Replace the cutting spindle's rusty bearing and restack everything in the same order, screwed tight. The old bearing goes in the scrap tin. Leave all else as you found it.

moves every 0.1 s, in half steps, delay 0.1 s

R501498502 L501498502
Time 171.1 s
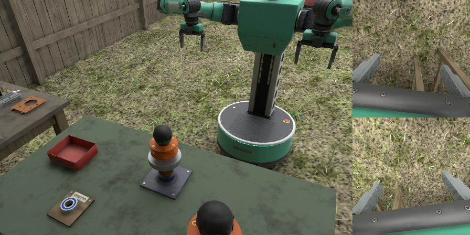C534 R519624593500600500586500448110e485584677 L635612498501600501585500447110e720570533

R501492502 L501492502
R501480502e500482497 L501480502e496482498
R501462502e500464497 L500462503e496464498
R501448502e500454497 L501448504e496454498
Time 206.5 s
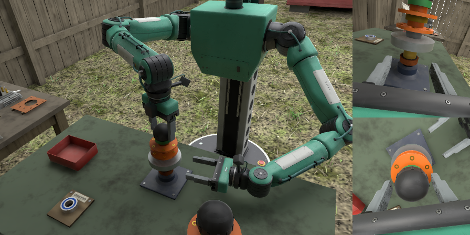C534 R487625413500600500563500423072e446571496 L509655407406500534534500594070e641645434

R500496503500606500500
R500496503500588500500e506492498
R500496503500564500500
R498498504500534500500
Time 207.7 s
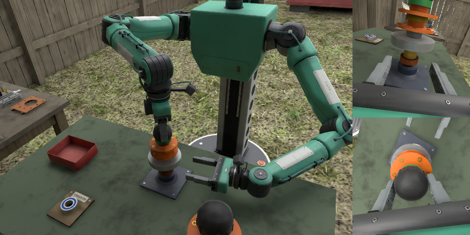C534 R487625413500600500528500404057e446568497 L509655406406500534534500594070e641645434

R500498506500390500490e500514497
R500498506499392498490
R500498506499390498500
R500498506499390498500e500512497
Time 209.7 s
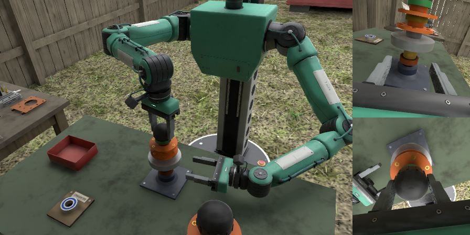C534 R487625413500600500419500559057e445577495 L509655407406500534534500594070e641645434

R500490506
hold
hold
R501496504
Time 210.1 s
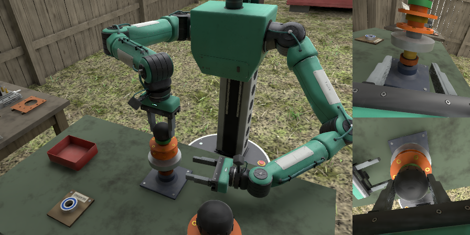C534 R487624413500600500413500550057e445578496 L509655407406500534534500594070e641645434

hold
R501494504 L498498504
R501480504e504488499 L488500508e483514504
R500466506e503480500 L476504513e469526511
R491456514e495478507 L462508517e456534514
R477462525 L450508519500500500492e450534512
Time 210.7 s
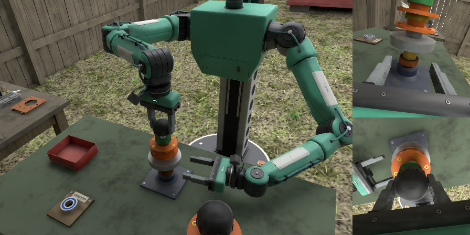C534 R487620414500600500413500550057e445575496 L506656408406500534534500594070e638648435

R455476549499500498500 L450506519
R435496572 L458504518
R425508584e424510574 L460498519
R426516586e429510577 L460498519
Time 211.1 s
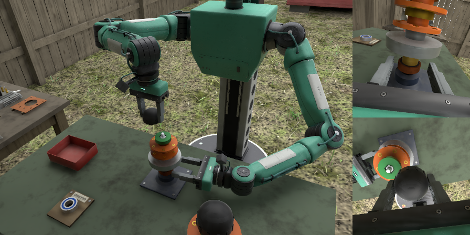C534 R479616422500600499413501550057e436574504 L497657411406500534534500594062e630653437

R432532580e437518576 L462498514
R440554571 L465498515
R457576551 L468498515
R471594533 L475498511
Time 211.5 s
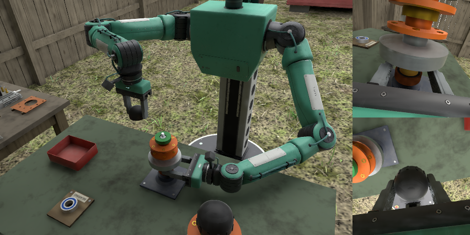C534 R465623438500600499413501550057e422577520 L489657414406500534534500594062e624653436

R488606516 L487498506
R498608507e495548504 L495498504498500501460
R503608503 L501498502498500501460
R501606502 L501498502500500500460
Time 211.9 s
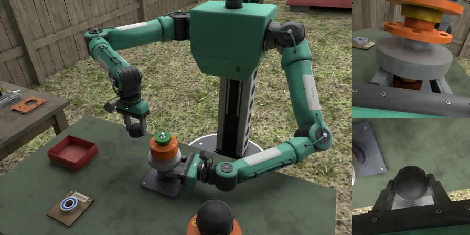C534 R461648443500600500413500550057e419588525 L485657415406500534534500594049e621654436

R501606502 L501498502500500500461
R501596502
R503572503
R503544503e505516496
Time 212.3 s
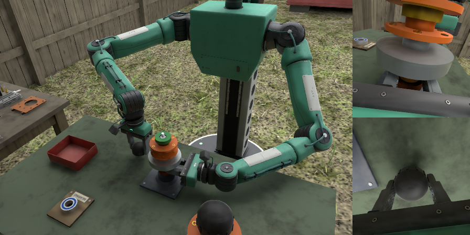C534 R461669443500600500413500550057e420599524 L485657415406500534534501594035e621654436

R501526502e505506493
R501516502e503508497
R501508502
R501502502
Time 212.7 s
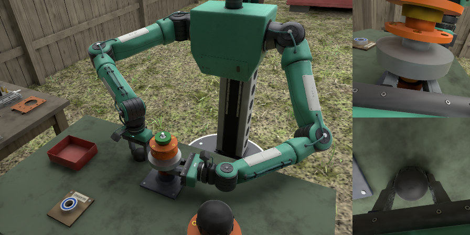C534 R461675443500600500413500550057e420602524 L485657415406500534534501594035e621654436

hold
hold
R501498502500500500500
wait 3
R501498502500500500519 L501492502
L500484503
L498468501
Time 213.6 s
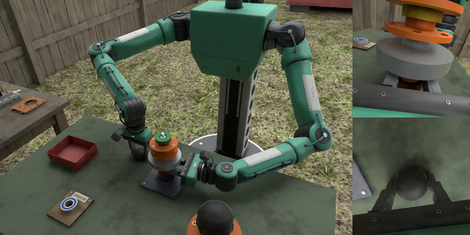C534 R461675443500600500413500550065e420602524 L485657415406500534534500594035e621654436

R500496503 L498454501
R500486503496500501500 L501440502
R501470502494498502500 L501432502
R502442499491496505500 L501428502
